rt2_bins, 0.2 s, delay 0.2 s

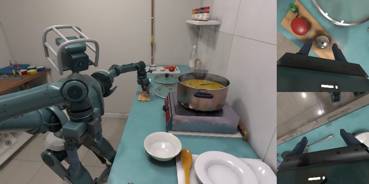R 325 -347 1046, 0 0 -100, 0 100 0, 110. L 273 448 893, 15 14 -98, 70 -71 0, 66. Base. Camera 603 -660 1411, -30 86 -41, 95 32 -3

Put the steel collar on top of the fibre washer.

0 128 128 128 128 128 128 0 129 128 125 128 128 128 102 128 128 128
